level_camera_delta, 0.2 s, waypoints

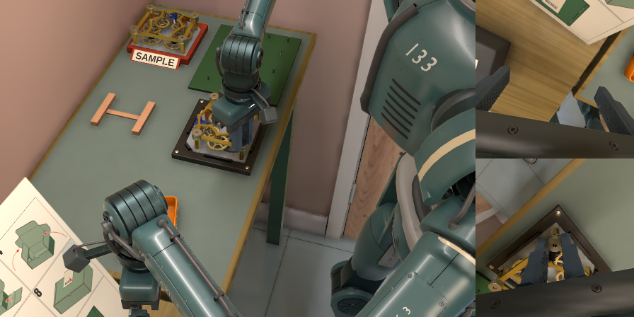R 21 874 856, 2 100 0, -68 2 -73, 18. L -113 803 464, 0 100 0, 3 0 100, 110. Base. Camera 940, 1 73 68, 100 -1 0

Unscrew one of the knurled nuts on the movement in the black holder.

R500500500499440499482 L500500500 B500500500
